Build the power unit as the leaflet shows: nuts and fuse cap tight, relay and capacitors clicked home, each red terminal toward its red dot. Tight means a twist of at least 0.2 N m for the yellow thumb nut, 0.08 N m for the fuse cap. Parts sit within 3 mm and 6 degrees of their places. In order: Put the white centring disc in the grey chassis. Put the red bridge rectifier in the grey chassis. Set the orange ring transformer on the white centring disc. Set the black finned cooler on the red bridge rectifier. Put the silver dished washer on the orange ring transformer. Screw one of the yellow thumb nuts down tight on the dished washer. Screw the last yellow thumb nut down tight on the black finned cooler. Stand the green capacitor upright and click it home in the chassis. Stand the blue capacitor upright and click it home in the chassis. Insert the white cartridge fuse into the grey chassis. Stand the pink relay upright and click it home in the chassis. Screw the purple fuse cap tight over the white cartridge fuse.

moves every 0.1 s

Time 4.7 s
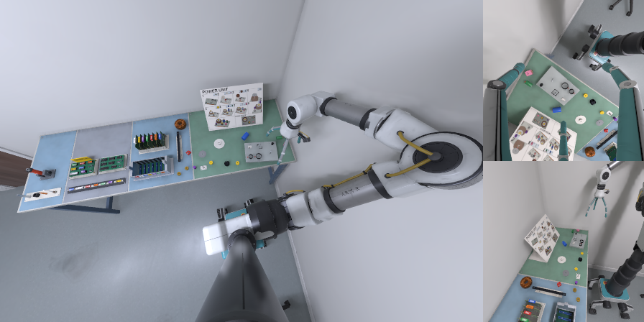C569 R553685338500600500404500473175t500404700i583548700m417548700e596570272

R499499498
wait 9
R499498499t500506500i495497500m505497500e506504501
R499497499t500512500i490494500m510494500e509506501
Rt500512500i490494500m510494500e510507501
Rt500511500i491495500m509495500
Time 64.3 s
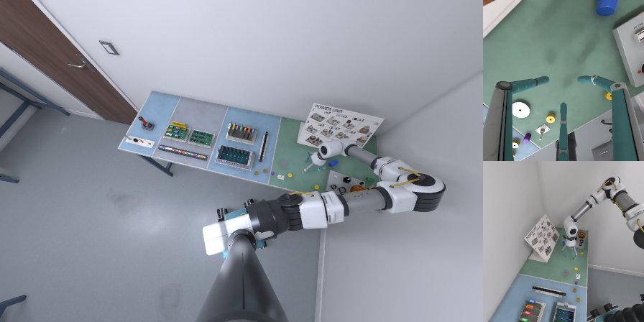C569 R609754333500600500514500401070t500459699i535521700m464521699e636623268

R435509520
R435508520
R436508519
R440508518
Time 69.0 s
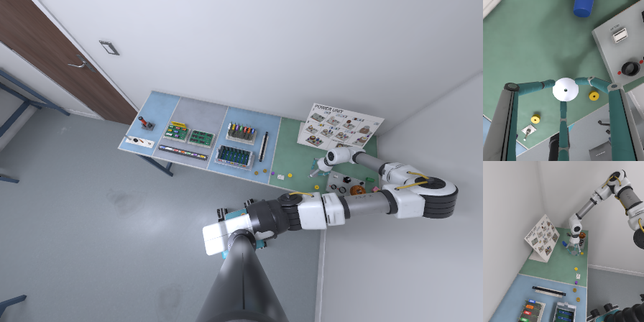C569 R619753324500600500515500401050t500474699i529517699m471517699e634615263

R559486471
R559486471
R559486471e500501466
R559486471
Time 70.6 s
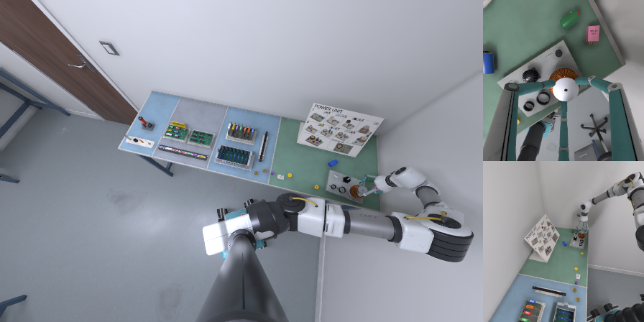C569 R684743293501600500515500401050t500474699i529517699m472518699e633619237

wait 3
R498498501
hold
hold
Rt500508498i483494496m515493496
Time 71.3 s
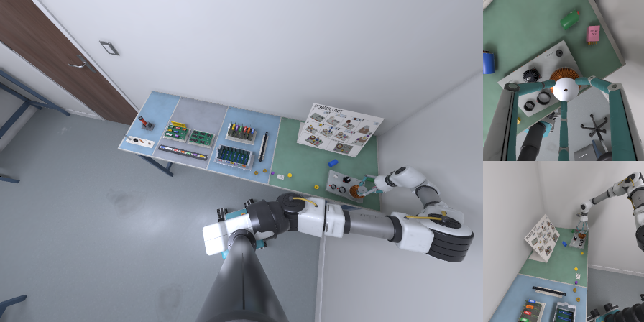C569 R684743293501600500515499401050t500474699i529517699m472518699e633618237

hold
hold
R498501501499500500500
R497503501
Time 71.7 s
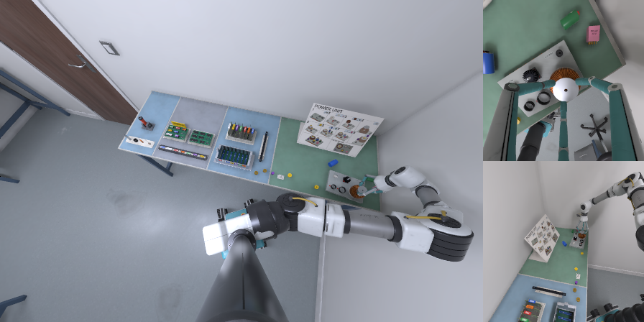C569 R684743294501600499515499401050t500474699i529518699m471517699e633619237

R497505501
R498505500
R498506500
R499508500i484492496m516495496
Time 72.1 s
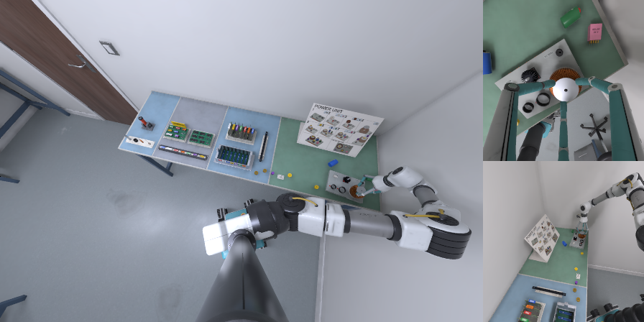C569 R684746294501600499515499401050t500474699i529518699m471517699e634620238

R499508500
R499507500
hold
hold
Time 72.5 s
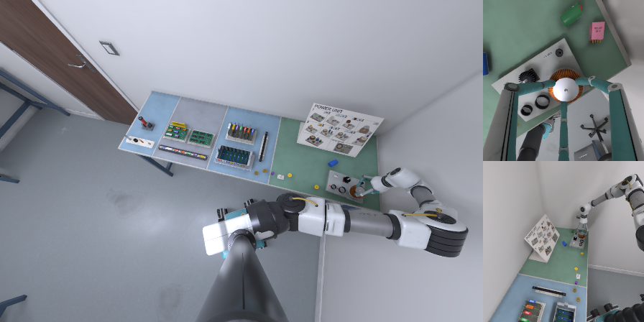C569 R684748294501600499515499401050t500474699i529518699m471518699e634621239

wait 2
R498499500t500506499i487494497m513495497
Rt500502499i495498499m505498499
Rt500499500i501500500m499500500
Rt500499500i501501500m499501500
Rt500498500i501501500m498501500
Rt500498500i502501500m498501500
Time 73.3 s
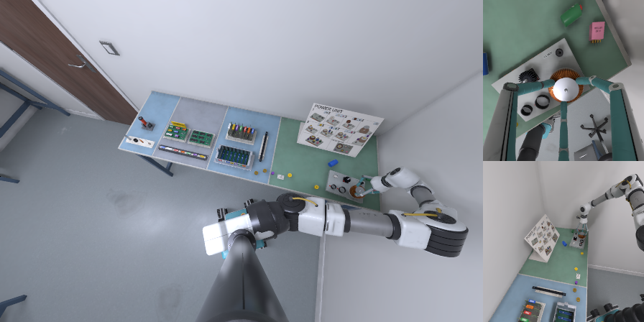C569 R684748294501600499515499401054t500472699i531518699m470519699e634621239

Rt500493500i504503500m495503500
Rt500489500i507504500m492504500
Rt500490501m493503501
Rm498500501
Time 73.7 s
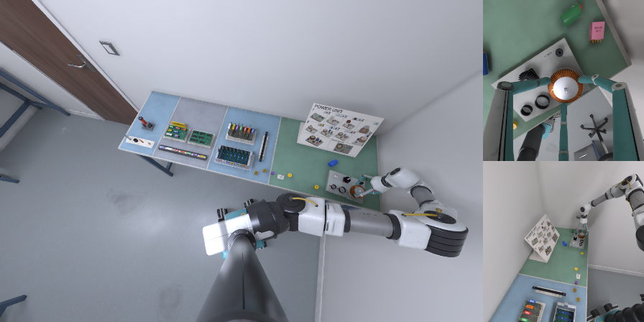C569 R684748294501600499515499401071t500461699i537522699m463522699e634621239

Ri500499500m502498500
Ri497498500m503498500
hold
hold
hold
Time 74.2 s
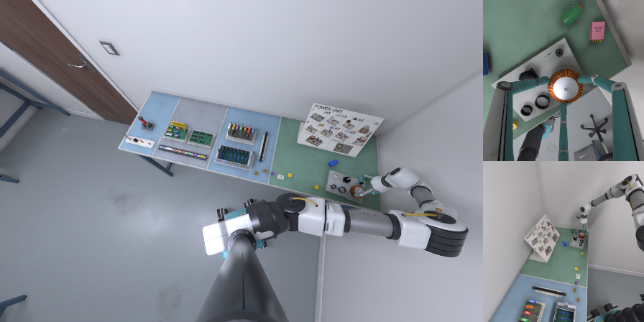C569 R684748294501600499515499401069t500460700i536521699m465520700e634621239

R496489500500498500500
R491481501500495500500t500503500i498499500m502499500
R480481502500486500500t500508500i493496500m507496500
R468489504500477500500t500512500i490494500m510494500e497496491
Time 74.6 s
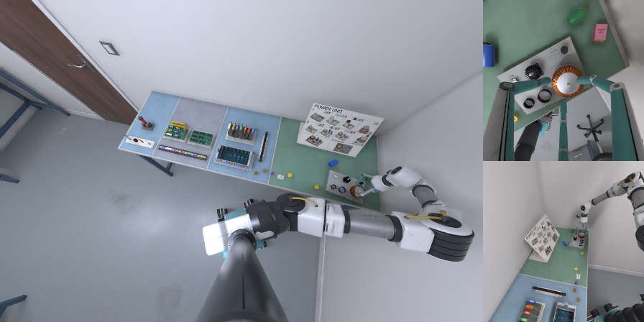C569 R682744294501600499521499402063t500463700i533519699m467519700e633618237

R454499506500467500500t500511500i490494500m510494500e497499490
R445505508500459501500t500504499i496497499m505497499e498501491
R438508508499454501500t500508498i490494498m510494498e499501494
R435509509499452501500t500501500i499500500m501500500
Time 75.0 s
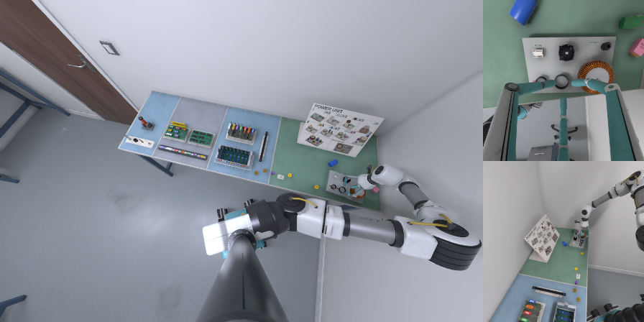C569 R662745297501600499567498426034t500476698i520512698m480511698e631616233

R434509509500451501500t500504499i496498499m504498499
R434509509500451501500t500497501i503502501m497502501
R436509509500451501500
R438509508500454501500i502501501
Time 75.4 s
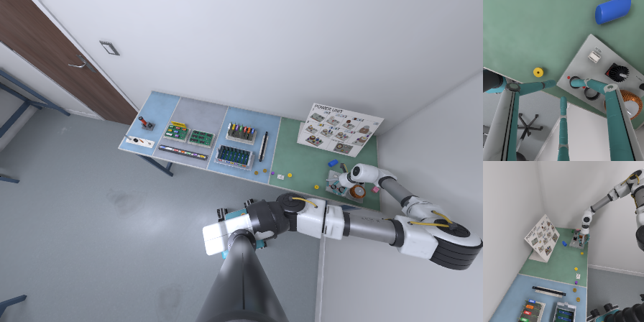C569 R640749300501600500597499475039t500474699i522513699m478513699e631615234

R446511507500460501500e506510512
R455514506500467501500e508513514
R470519504500478501500e509516516
R483521502500488501500e508515516
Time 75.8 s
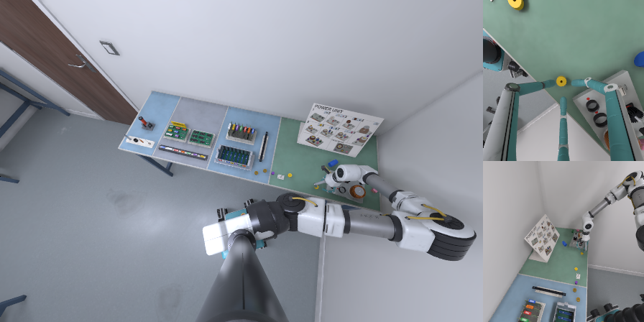C569 R626754302501600500599499512039t500474699i522513699m478513699e633617238

R492516501e506512512
R497507500500498500500
R498501500
hold
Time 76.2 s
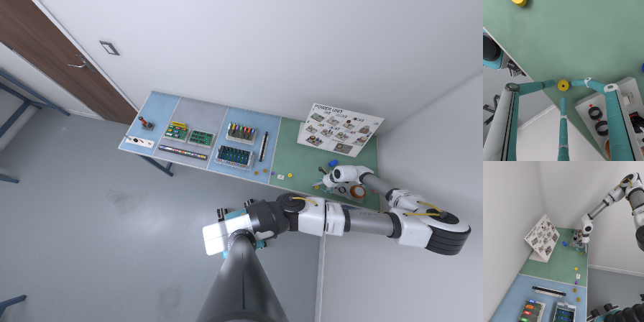C569 R625758302500600500599500515039t500474699i522513699m478513699e634619240

hold
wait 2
R500499499
hold
hold
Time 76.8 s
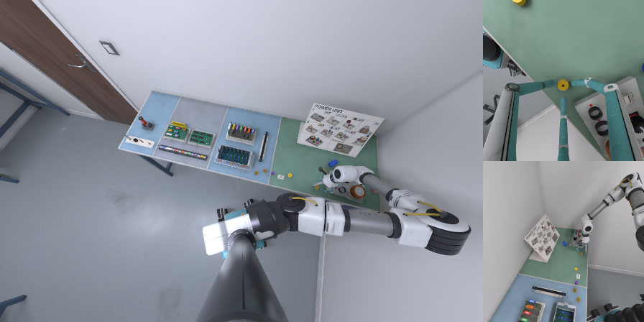C569 R625758302500600500599500515039t500474699i522513699m478513699e634619240

hold
hold
R498505500
R497511500
R497515500
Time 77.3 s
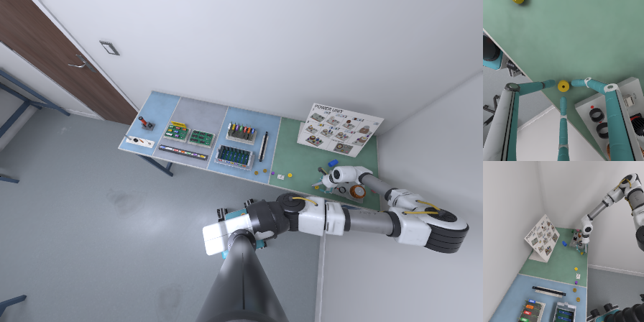C569 R625760302500600500599500515039t500474699i522513699m478513699e635620242

R498513501
hold
hold
R499500499
Rt500502500i498499500m502499500
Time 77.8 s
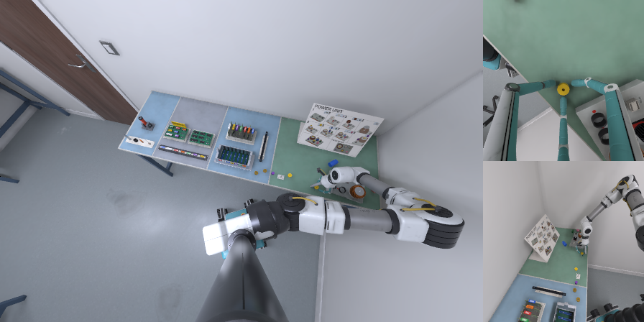C569 R625763302500600500599500515039t500474699i522513699m478513699e636622244

Rt500504500i496498500m504498500
Rt500504500
Rt500504500i496498500m504498500
Rt500504500i496498500m504498500
